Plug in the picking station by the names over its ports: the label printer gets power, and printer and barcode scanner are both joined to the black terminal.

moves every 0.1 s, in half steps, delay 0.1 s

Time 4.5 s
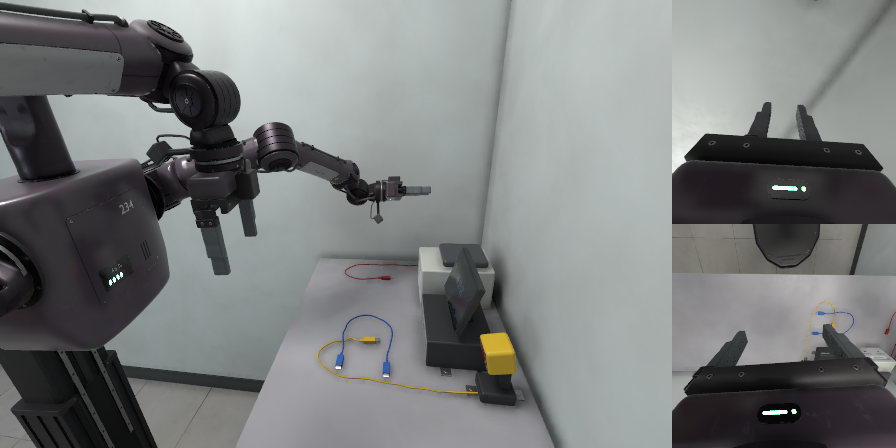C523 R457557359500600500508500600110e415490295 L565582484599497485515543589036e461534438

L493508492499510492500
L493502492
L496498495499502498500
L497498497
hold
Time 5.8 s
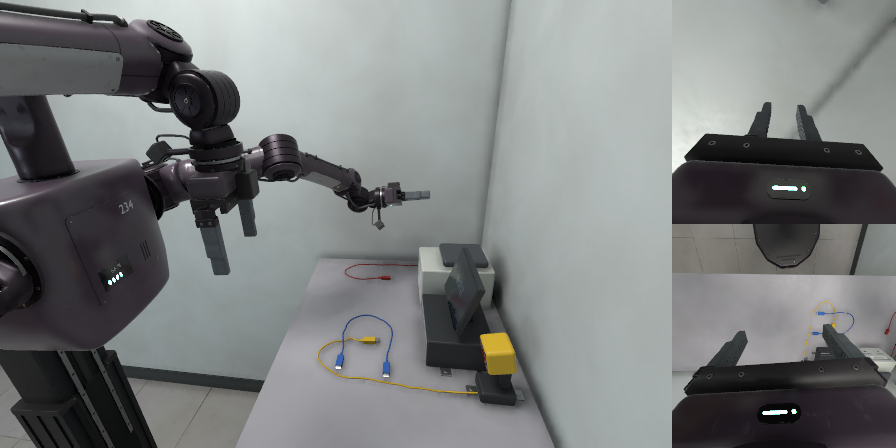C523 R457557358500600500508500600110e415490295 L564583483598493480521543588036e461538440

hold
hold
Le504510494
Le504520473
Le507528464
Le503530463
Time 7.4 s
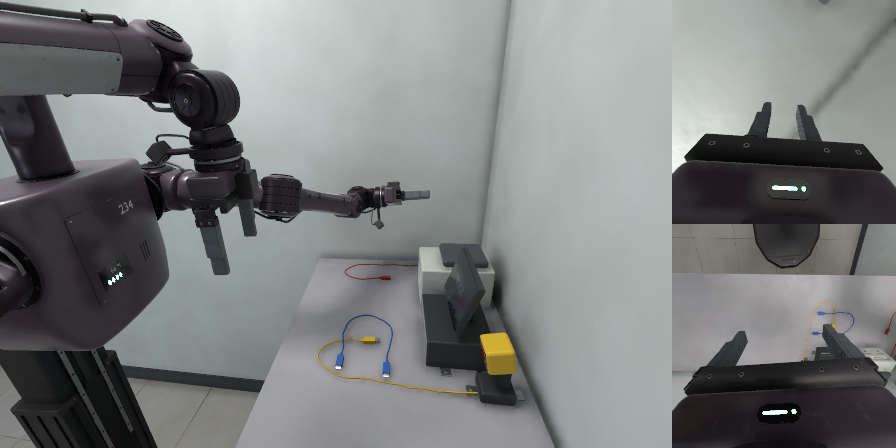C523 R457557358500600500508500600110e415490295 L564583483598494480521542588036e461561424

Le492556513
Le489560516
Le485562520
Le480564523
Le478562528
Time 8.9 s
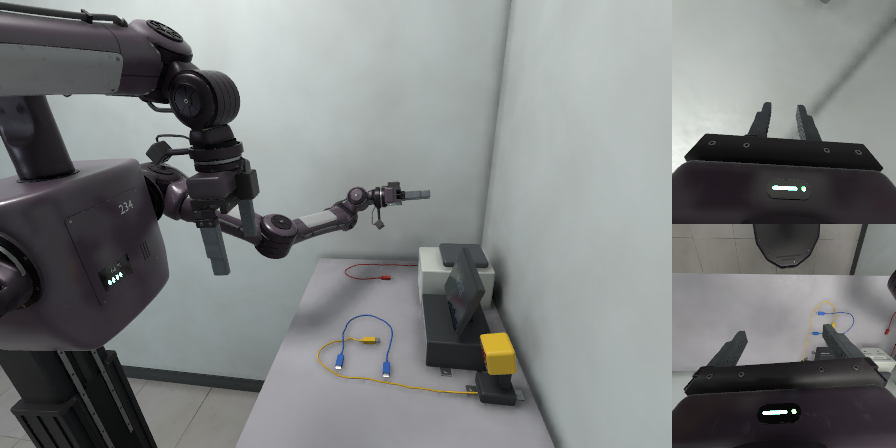C523 R457557358500600500508500600110e415490295 L565583483598494480520543588036e451589434

Le475536538
Le473534540
Le473530540
Le472528543
Le471524546
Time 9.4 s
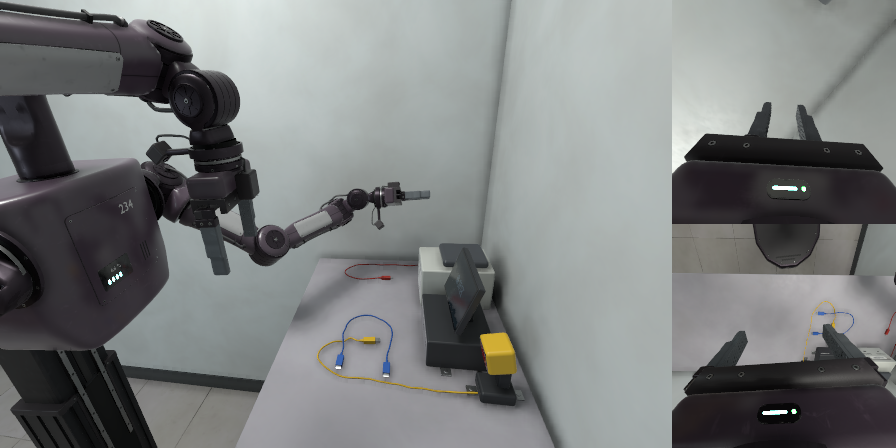C523 R457557358500600500508500600110e415490295 L565583483598494480520543588036e443598444

Le472520547
Le472514549
Le472510549
L495498497e480506540
L495498497500502500500
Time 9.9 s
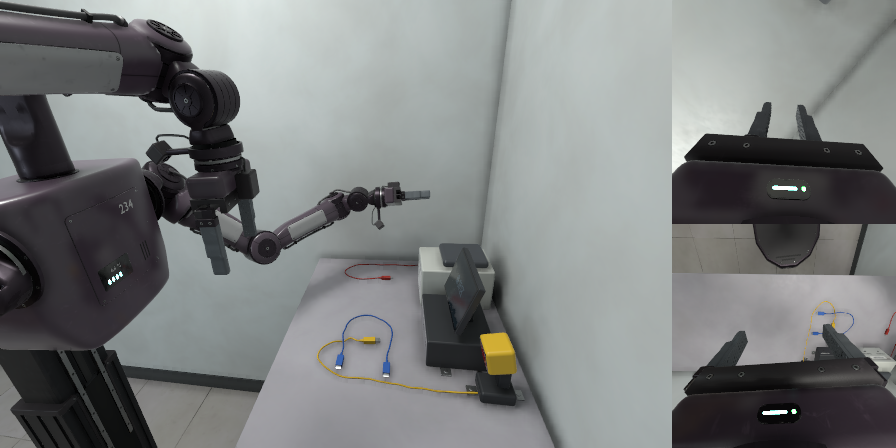C523 R456557358500600500508500600110e415490295 L564583483598493480520542588036e435603456

hold
hold
L482524489509504509500
L463552483519510519500
L446570489524512528500
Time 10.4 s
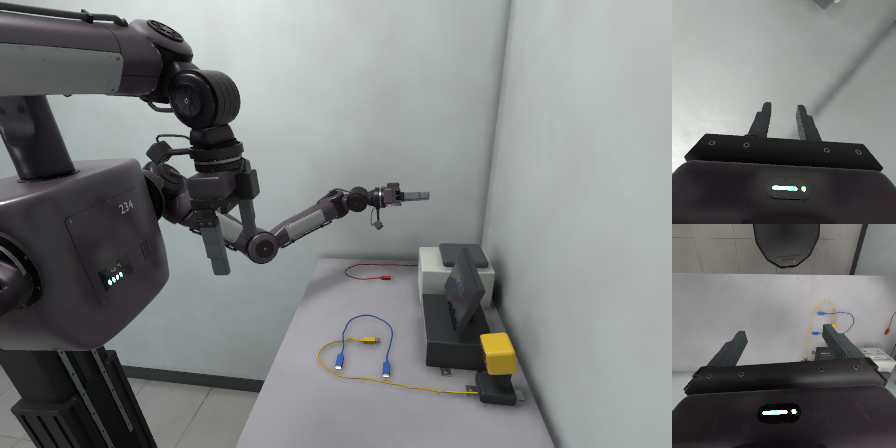C523 R457557358500600500508500600110e415490295 L562587482597500477521539589036e432605458

L437580496528512535500
L435588501532512538500
L434590505534510539500
L434594510532506540500
L435596513530504540500
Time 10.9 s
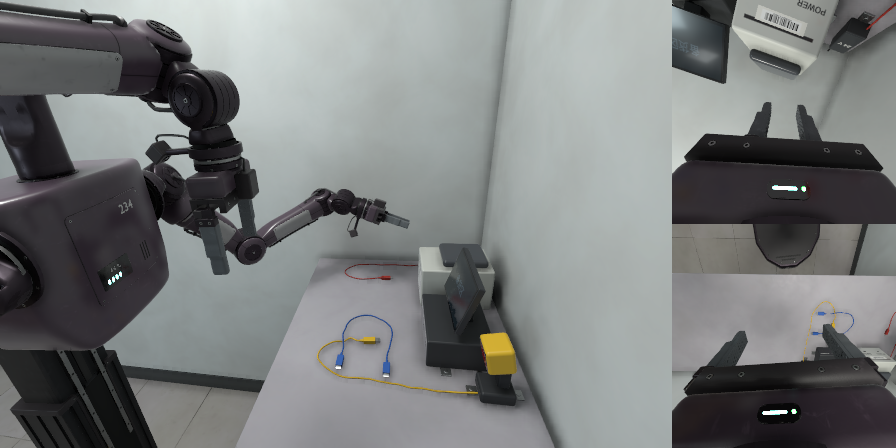C523 R456557359500600500508500600110e415490295 L545611482588539474520520596036e420608468

L436598517530502539500e473502520
L439598520527500535500
L451584518522498527500
L466564518515498518500
L479544511508498512500
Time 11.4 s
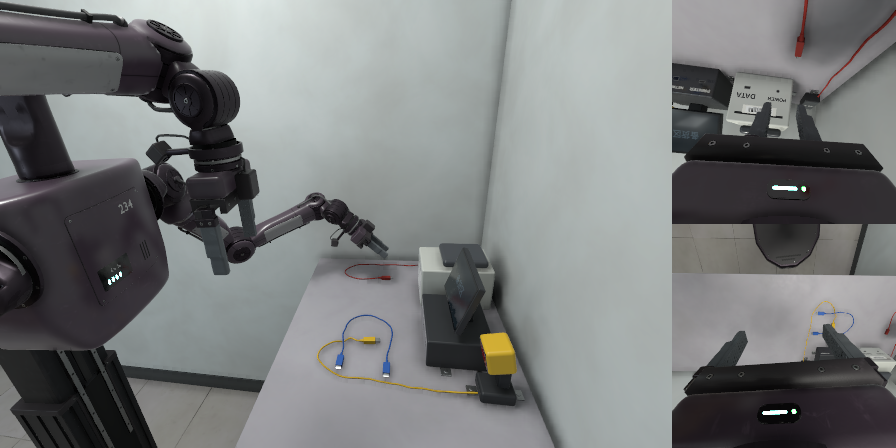C523 R456557358500600500508500600110e415490295 L530636488571569487517502599036e412609472

L487526506504498507500
L492512503
L496504499
L497500499
hold
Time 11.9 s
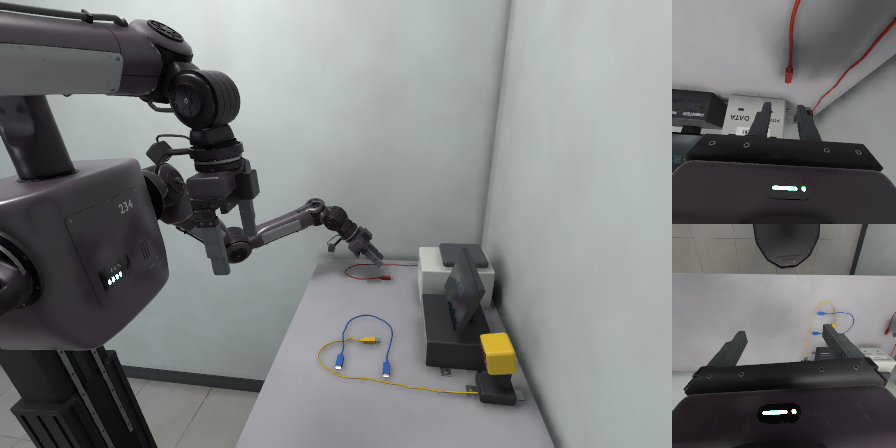C523 R457557358500600500508500600110e415490295 L528642489568573489516500599036e411609473

hold
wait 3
Le497486524
Le489470548
Le487462555
Le490458552
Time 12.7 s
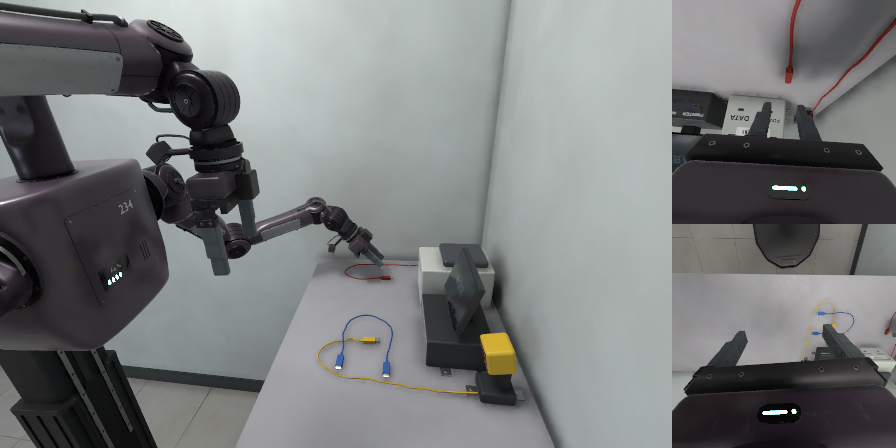C523 R457557358500600500508500600110e415490295 L528642489568573489516500599036e408604481

Le494454551
Le497452547
Le500450544
Le503448539
Le505448534
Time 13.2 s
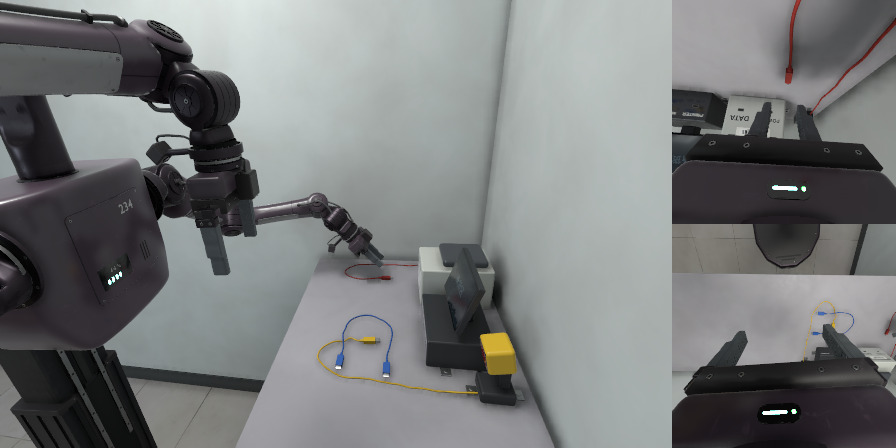C523 R457557358500600500508500600110e415490295 L528642489568573489516500599036e406591494

Le508450529
Le510452524
Le513452521
Le514456516
Le513462513
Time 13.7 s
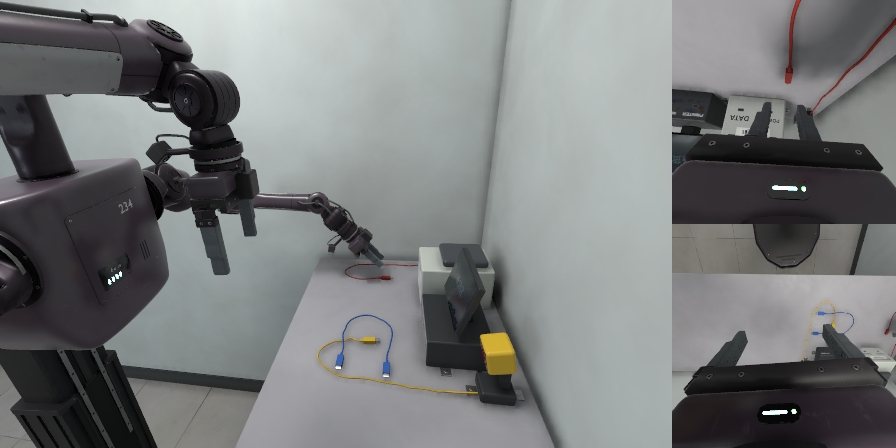C523 R457557358500600500508500600110e415490295 L528642489568573489516500599036e407577501

Le513468508
Le515470506
Le512472504
Le514474504
L495498497501500502500e513476502
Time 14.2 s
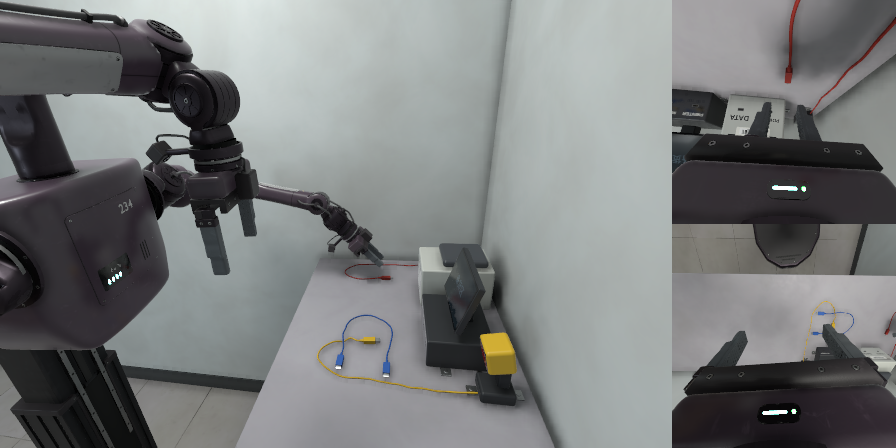C523 R457557358500600500508500600110e415490295 L528642489568573489516500599036e409567503

Le513480500
L497500499e515480499
Le516480499
hold
hold
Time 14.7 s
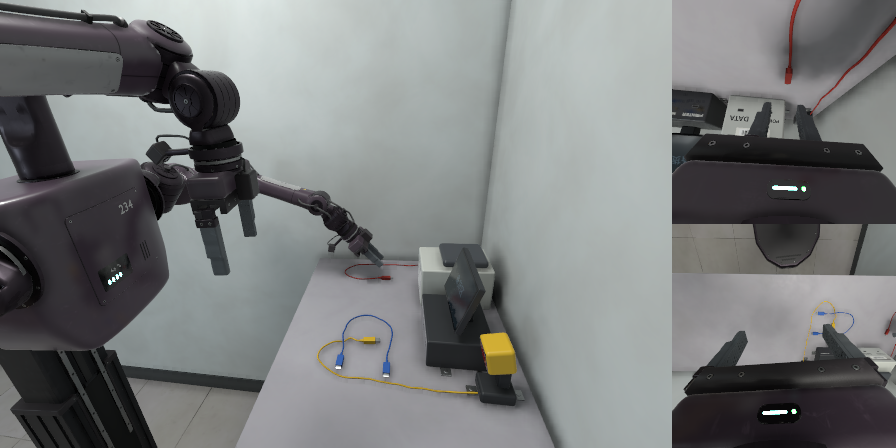C523 R457557358500600500508500600110e415490295 L528642489567573489516500599036e412562504

hold
Le506496498
hold
L497496499
L499504498501500502500
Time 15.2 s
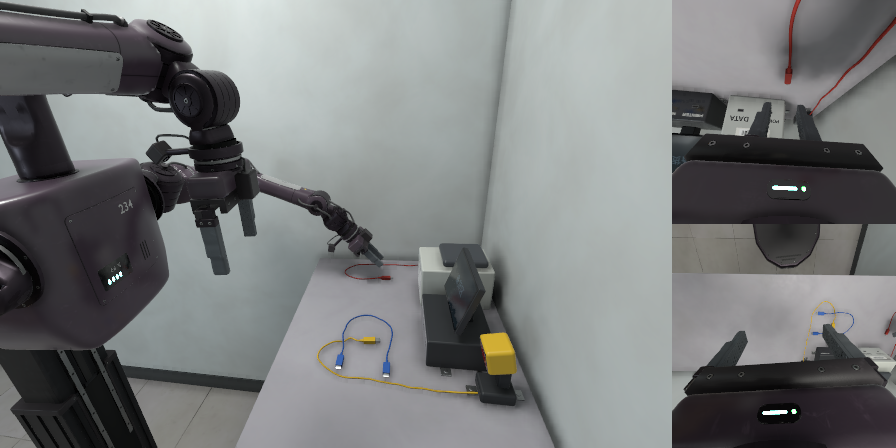C523 R457557358500600500508500600110e415490295 L528642489567573489516500599036e412561504

L508528499503500509500
L516550499503498516500
L518560498503498516500
L515554499502498512500
L506538500501498508500
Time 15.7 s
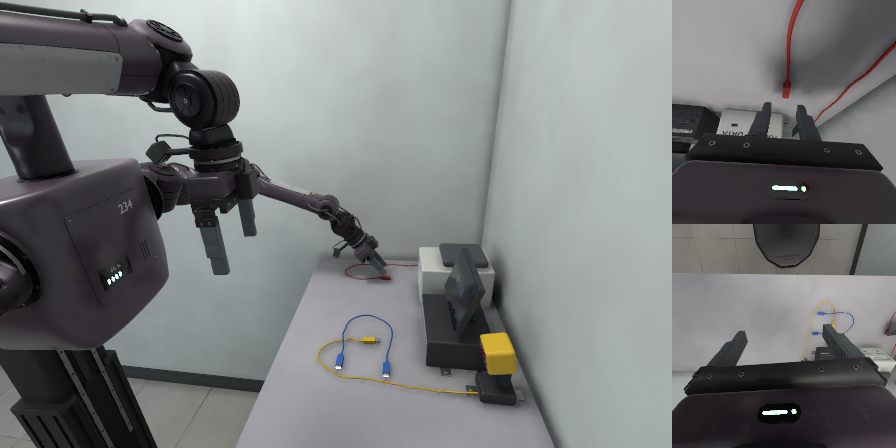C523 R457557358500600500508500600110e415490295 L532654489559580491515500599036e422567498

L499524498501498504464
L497510499
L497502499
hold
hold
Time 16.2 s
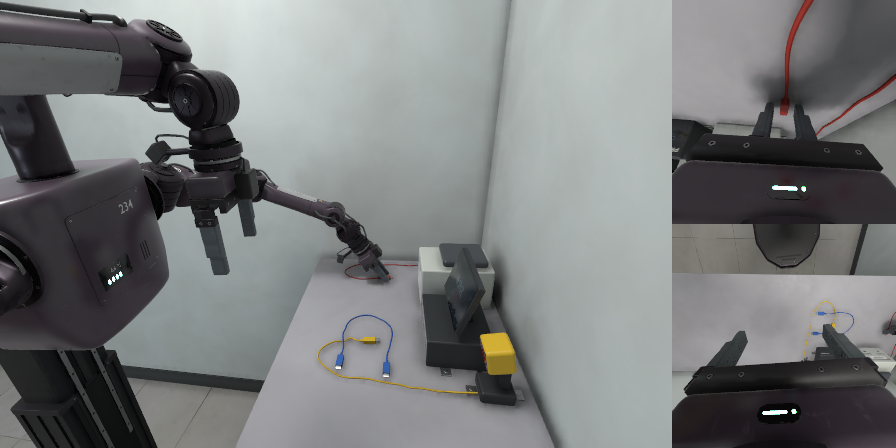C523 R456557358500600500508500600110e415490295 L533659490557582492514500599014e424569496

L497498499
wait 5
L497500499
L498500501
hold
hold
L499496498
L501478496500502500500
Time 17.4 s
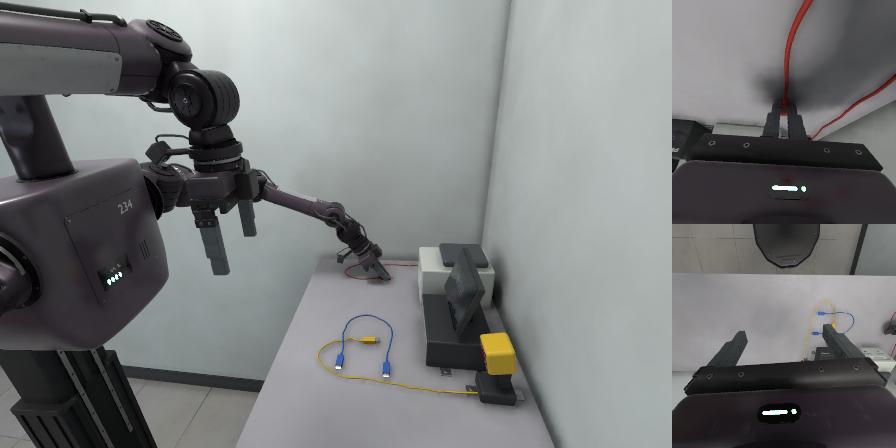C523 R456557358500600500508500600110e415490295 L533659490557582492514500599010e424569496

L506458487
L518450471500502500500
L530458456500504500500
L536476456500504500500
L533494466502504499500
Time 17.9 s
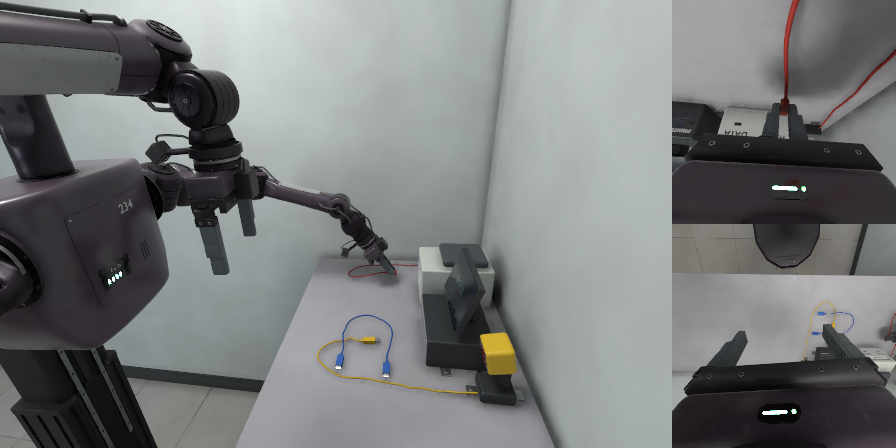C523 R456557358500600500508500600110e415490295 L539650482557582490517500599011e428568494

L527502478
L515500489e523502482
L506496494e517496488
L501496497
hold
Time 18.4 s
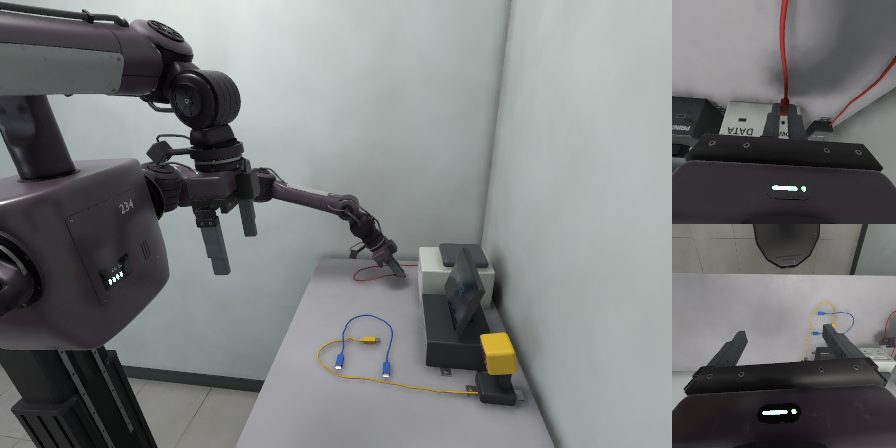C523 R456557359500600500508500600110e415490295 L544650479557582490518499598010e433568490

hold
hold
hold
hold
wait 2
L508496497
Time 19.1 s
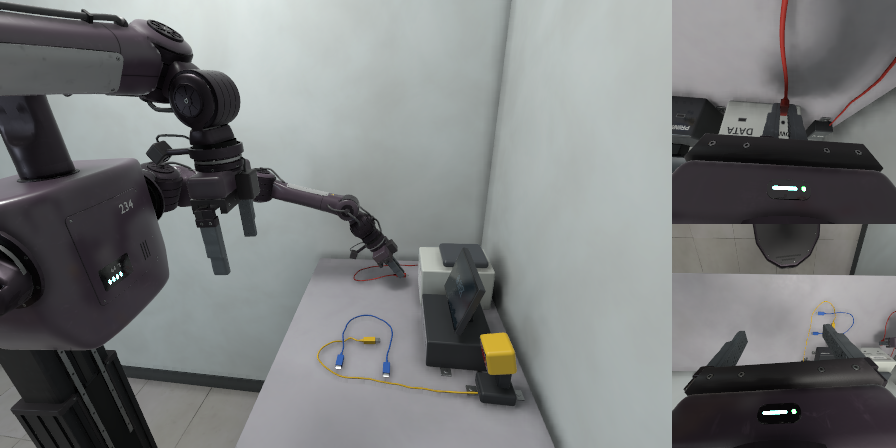C523 R457557358500600500508500600110e415490295 L544650479557582490518499598010e433568490

L520494496498500501500
L523494494
L521496495
L517496494
L511494496
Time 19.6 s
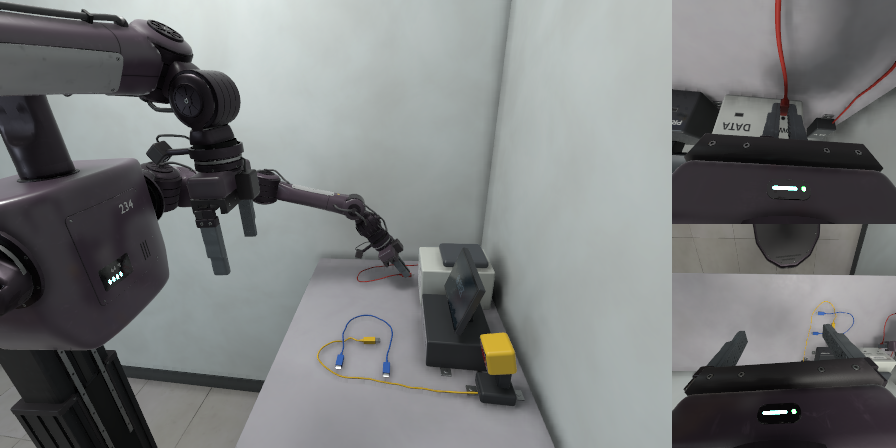C523 R457557358500600500508500600110e415490295 L550650479557582489518501598010e439569485

L508496497
L509498497
L513498496
L517494494
L521496493
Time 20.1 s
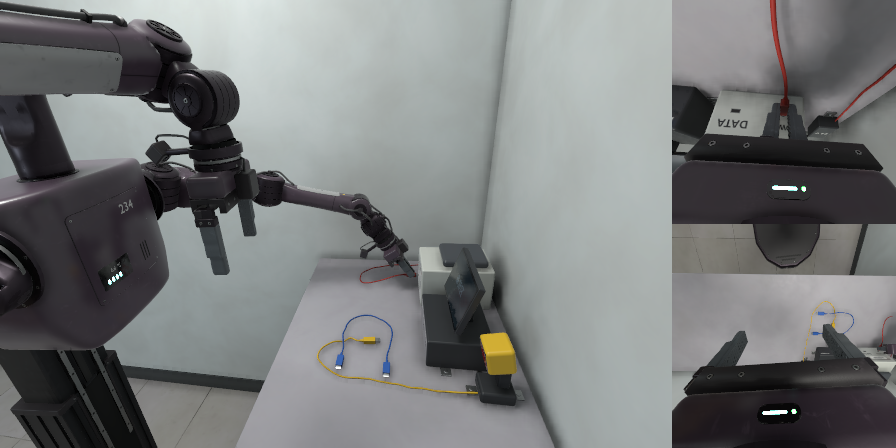C523 R456557358500600500508500600110e415490295 L553650478556582489518501598010e443569481

L527496493
L525496494
hold
hold
hold
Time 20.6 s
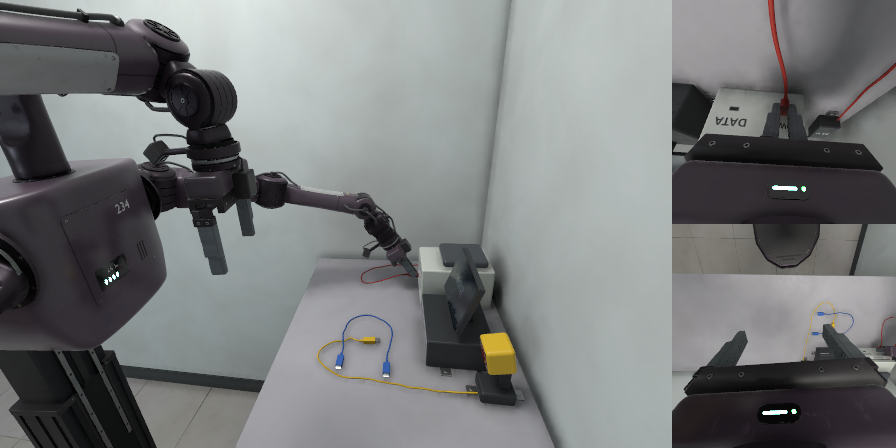C523 R456557358500600500508500600110e416490295 L554650478555583489518501598010e445569477

L511496496
L505494496
L499494496
L495494497
L495494497
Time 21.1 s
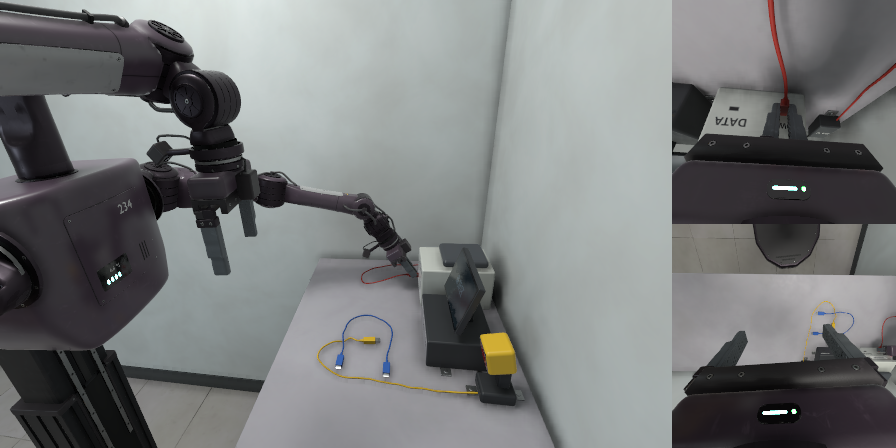C523 R457558358499600500508500600110e415490295 L554650478556582490518500598010e443569480

L492494496
hold
hold
L495494497500500500525
L497494497
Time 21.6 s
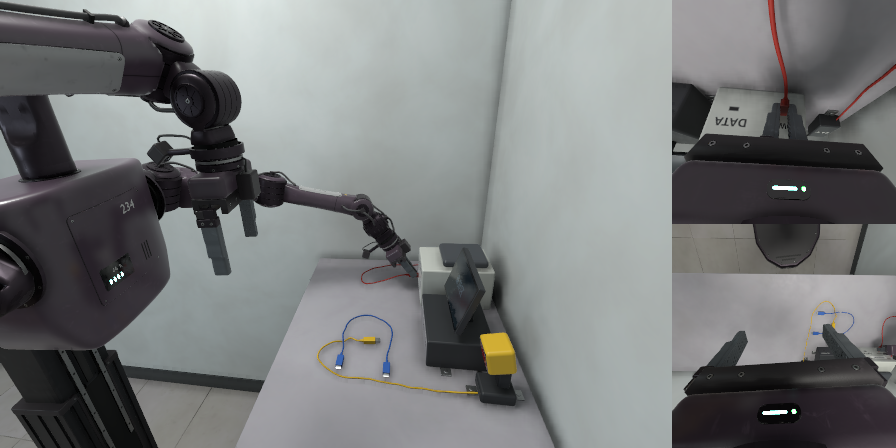C523 R457557358500600500508500600110e415490295 L554650478557582490518500598010e442569481

hold
hold
hold
hold
hold
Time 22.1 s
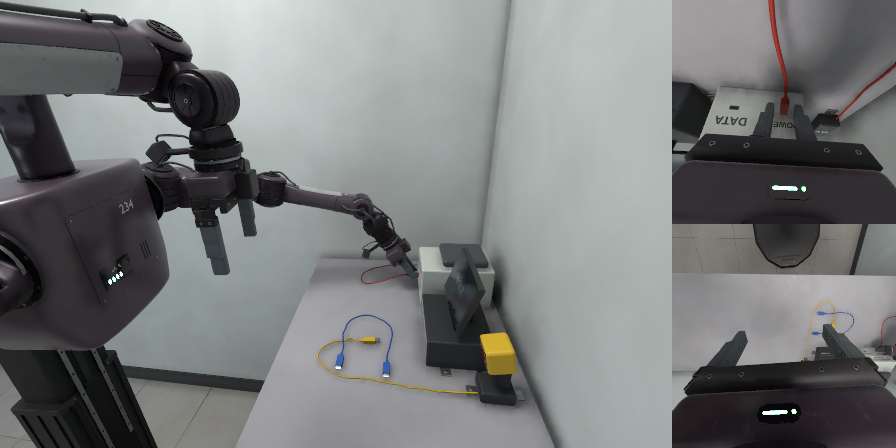C523 R456557358500600500508500600110e415490295 L554649478557582490517500598035e442569481

hold
hold
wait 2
L495496497
hold
hold
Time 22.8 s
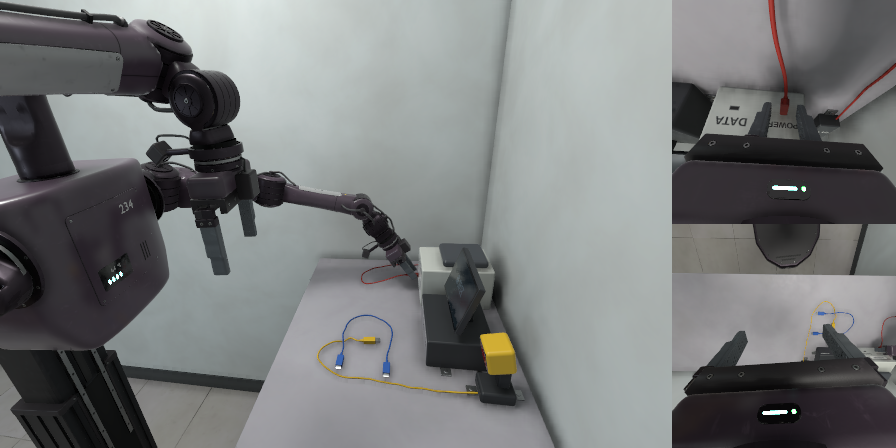C523 R456557358500600500508500600110e415490295 L554650478556582490517500598035e442569481

L497498497
hold
L489484493500506500500
L477458489501518502500
L466442473501532502500
L456444449501544504500
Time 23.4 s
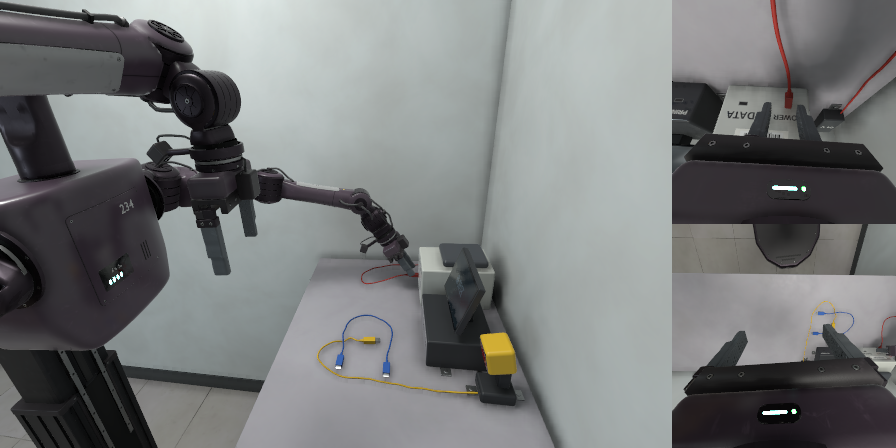C523 R457557358500600500508500600110e415490295 L550643475554582483530500595035e439565486

L454456431502550506500
L458470417504552505500
L459482410504552505500e519480487
L460488406504552505500
L459494404504552505500
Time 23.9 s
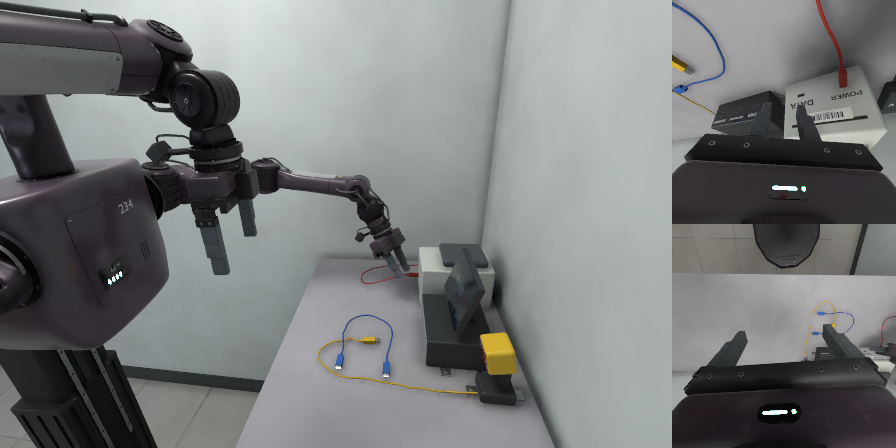C523 R457557358500600500508500600110e415490295 L539635453536586463572500570035e440560486

L459500402504552505500
L459504402505552503500
L459508398505552503500
L459514396505552503500
L461516395504550501500
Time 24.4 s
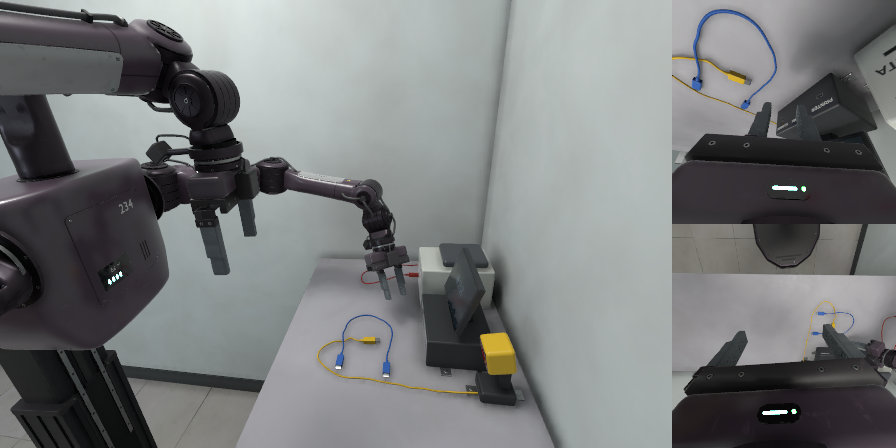C523 R456557358500600500508500600110e415490295 L528638425512588455597500526035e449559476

L461522397504548501500e542498431
L461530397506548500500e543498420
L465530408506542500500
L471530427504532499500
L479526450502520499500
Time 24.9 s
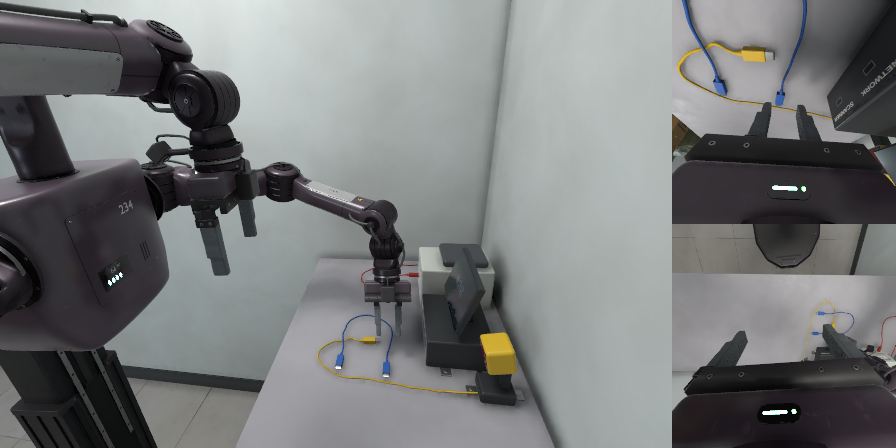C523 R457557358500600500508500600110e415490295 L520646400494590458599500485035e458559458

L485520469500510500500
L491512484500504500500
L494506494500502500500
hold
L497498499
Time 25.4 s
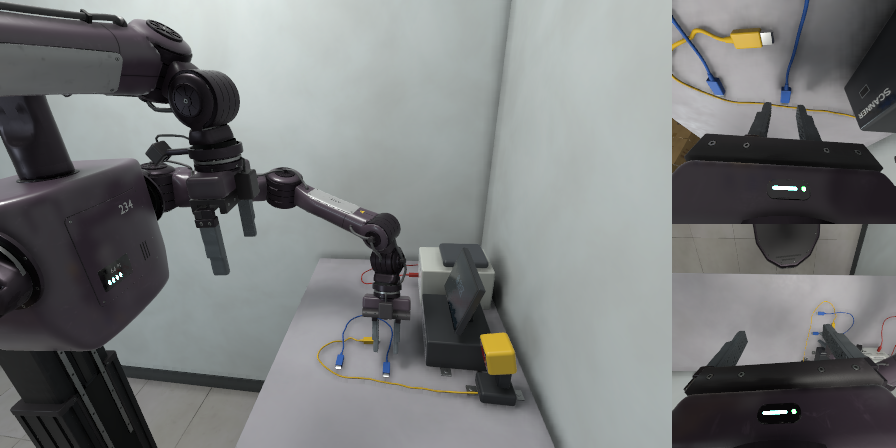C523 R457557358500600500508500600110e415490295 L518649395492591458598500480035e459561454

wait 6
L496500501
hold
hold
hold
L496510493490500501500
L494522487482500504500
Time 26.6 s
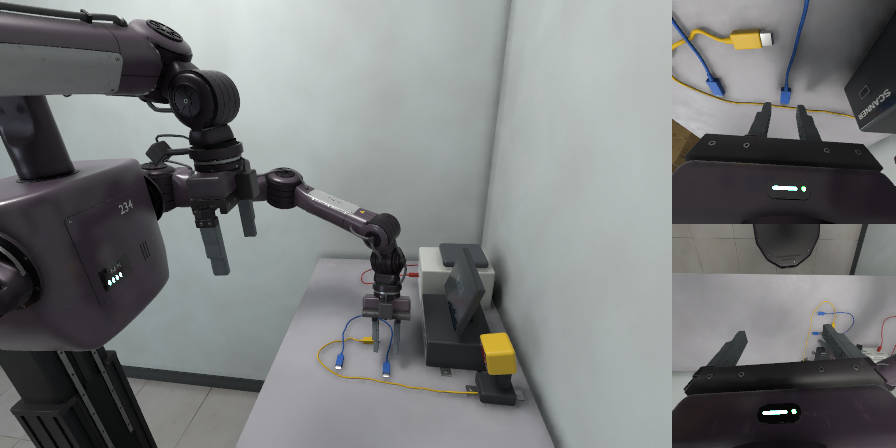C523 R456557358500600500508500600110e415490295 L518650395492590457598500480035e458562454

L494534487480498504500
L496534487482498502500
L495528491488500502500
L496516495494500502464
L497508497
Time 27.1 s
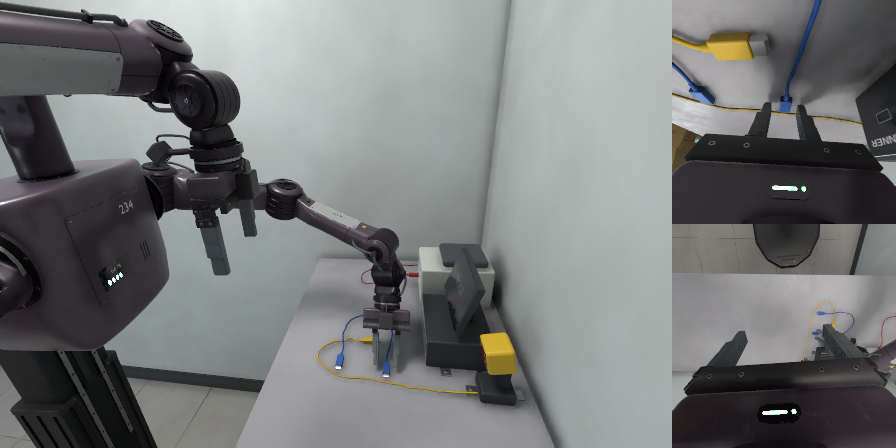C523 R457557358500600500508500600110e415490295 L518658392489582444598500480035e458569451

hold
L496500499
hold
hold
hold
hold
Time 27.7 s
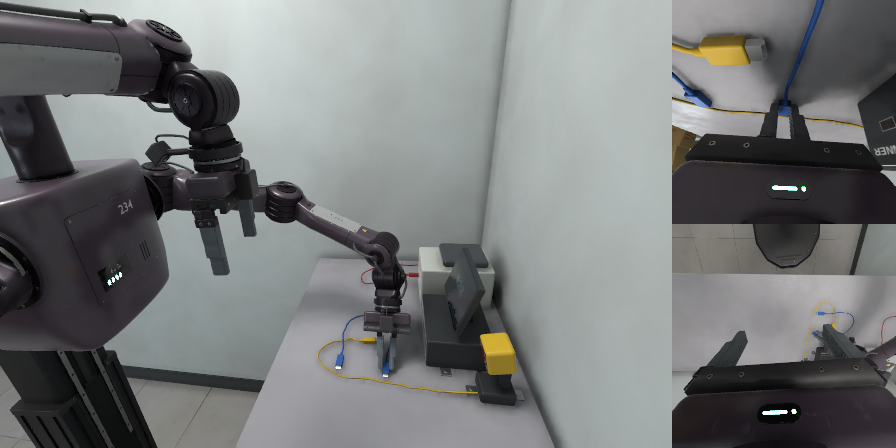C523 R456557358500600500508500600110e415490295 L518659392489582444598500481015e458569450

L490474514500490500500
L485446530500478500500
L485430551499464498500
L486430566498454501500e443488612
L492440572498450501500e439486596
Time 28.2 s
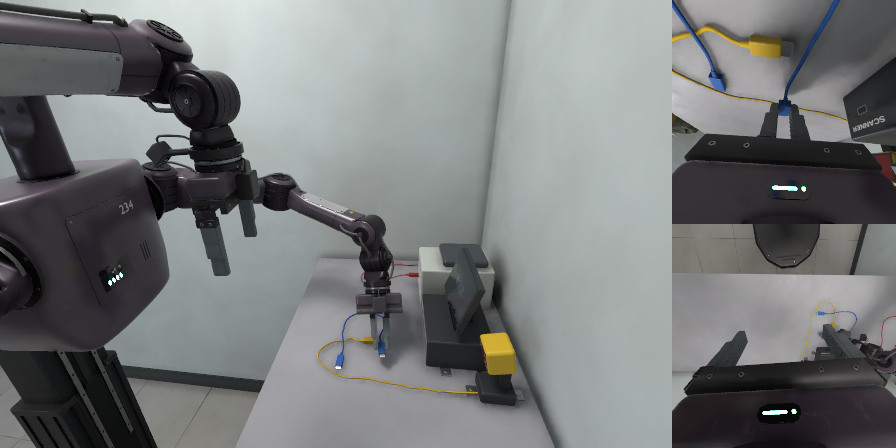C523 R456557358500600500508500600110e415490295 L515646403504582443600500507015e448567475

L499456572500448500500
L503470573500448500500
L508478573500448500500
L512486574500448500500
L515490575500448500500
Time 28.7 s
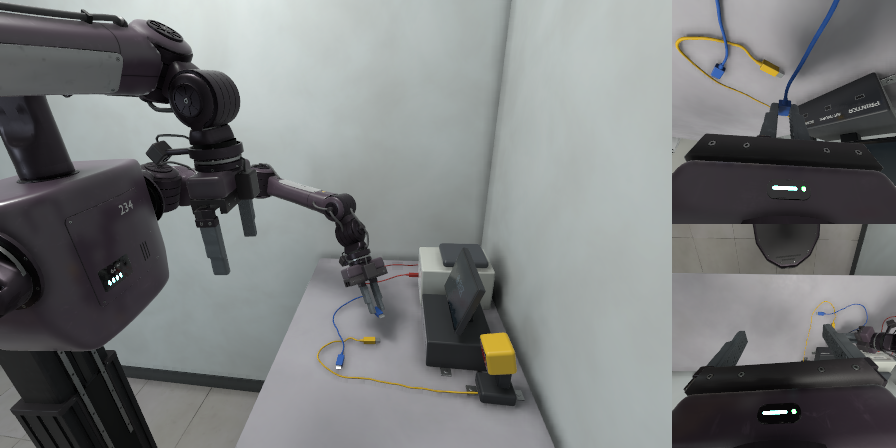C523 R457557358500600500508500600110e415490295 L517638424531582452584500554015e431565493

L517496577500448500500
L522502577500448500500
L528508577500448500500
L535514579502448499500e496502501
L546524580502448499500e510506492
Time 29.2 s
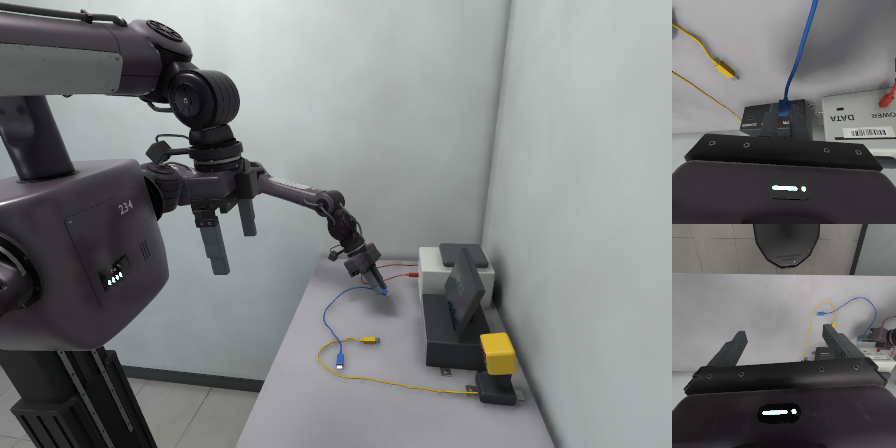C523 R456557358500600500508500600110e415490295 L525640446550582473547500588015e424564497

L554532575499452498500e523516482
L555534558499464498500
L548532537502476499500
L535524518502486499500
L523514505
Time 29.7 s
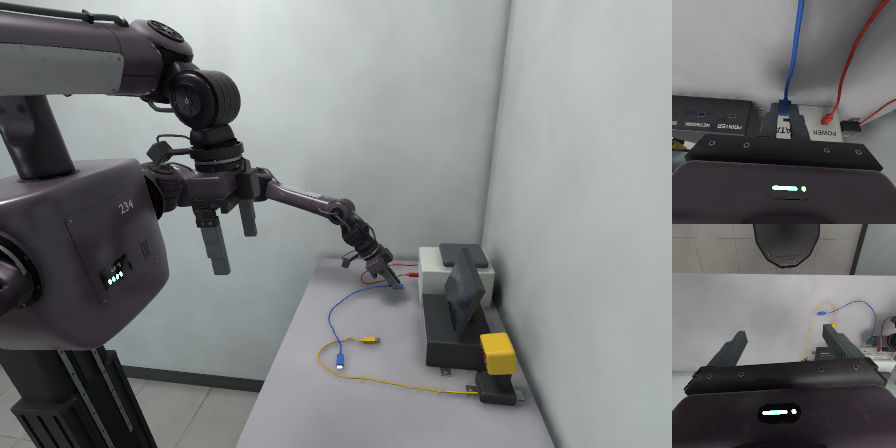C523 R457558358500600500508500600110e415490295 L539649460556582489518500598015e431569492

L511506501500498500500
hold
L497498499
hold
hold
hold
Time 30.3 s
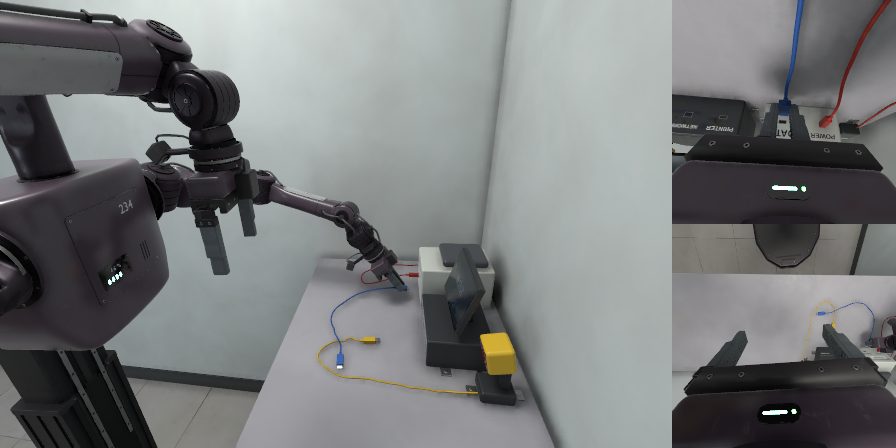C523 R457557358500600500508500600110e415490295 L541650461556582490517500599015e432570490

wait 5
L499496498
hold
hold
hold
L509496495
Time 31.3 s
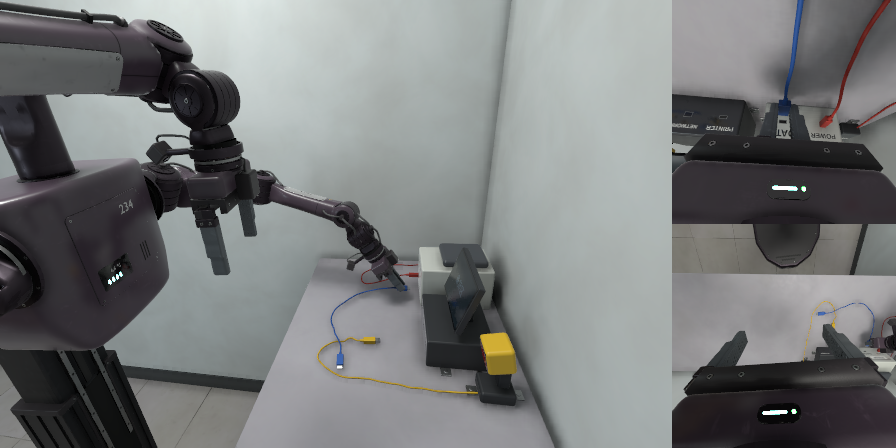C523 R457557358500600500508500600110e415490295 L541650461556582490517500599015e433570490

L520496496
L523496494502500499500
L521496495
L515496495
L511496496
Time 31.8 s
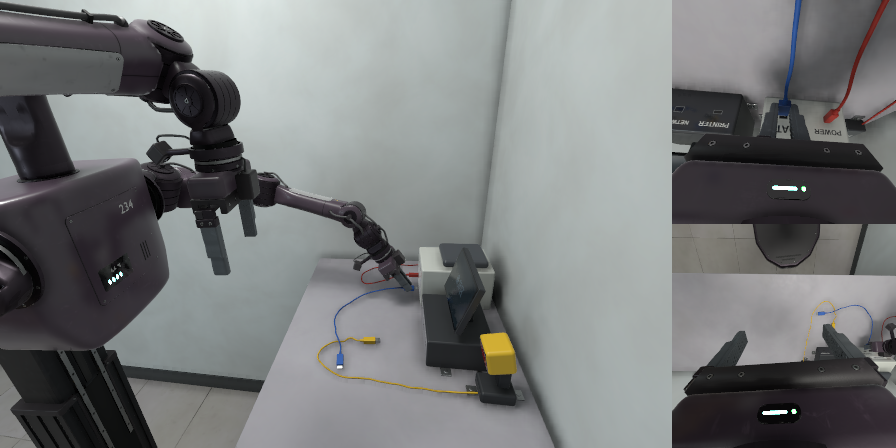C523 R457557358500600500508500600110e415490295 L547650460556582490517500599015e437571486

L509496497
L509496497
L513496496
L517496494
L523496492
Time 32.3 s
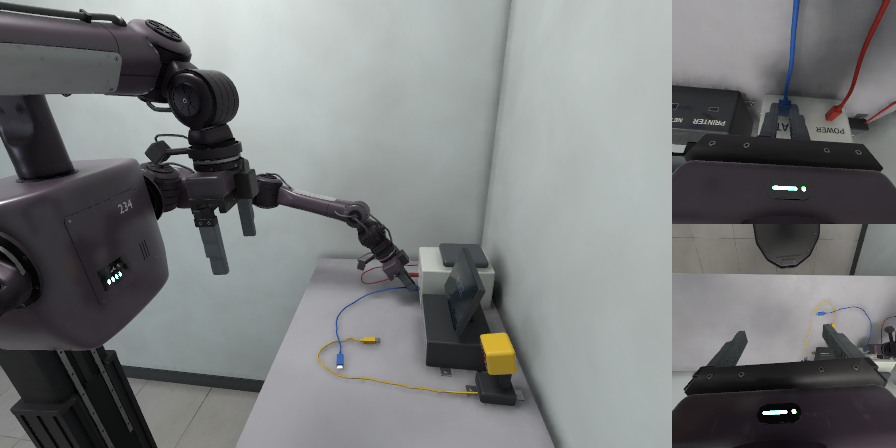C523 R456557359500600500508500600110e415490295 L549650460555583490517500598015e440571482

L527496493
L525496494
hold
hold
L513496496
